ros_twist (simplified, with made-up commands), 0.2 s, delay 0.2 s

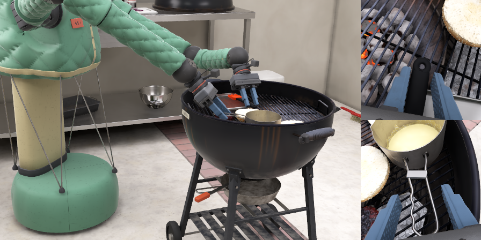R 941 -288 755, 70 13 -70, 18 -98 0, 55. L 962 -36 729, 48 -48 -74, -71 -71 0, 29. Camera 1451 -1794 1294, -39 86 -33, 91 42 2

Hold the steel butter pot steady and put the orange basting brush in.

right_twist: {linear: {x: 0.000, y: 0.000, z: 0.000}, angular: {x: 0.00, y: 0.00, z: 0.00}}
right_gripper: {position: 0.000}
left_twist: {linear: {x: -0.001, y: 0.000, z: 0.011}, angular: {x: 0.00, y: 0.00, z: 0.00}}
left_gripper: {position: 0.000}
